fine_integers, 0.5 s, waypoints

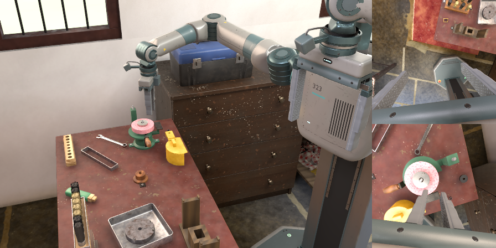R 366 -676 151, 0 -1 -100, -75 -66 0, 30. L 501 202 546, 0 0 -100, 0 -100 0, 128. Base. Camera 1123 571 972, -51 -68 -52, -79 61 -1
36628,-67582,15126,28586,-12949,86,2970,50072,20198,54597,-31411,-11,39,12800,0,0,0

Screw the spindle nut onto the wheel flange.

27445,-68602,8068,30708,-6644,-32,2970,50040,20176,54622,-31415,-8,16,12800,1,-2,6
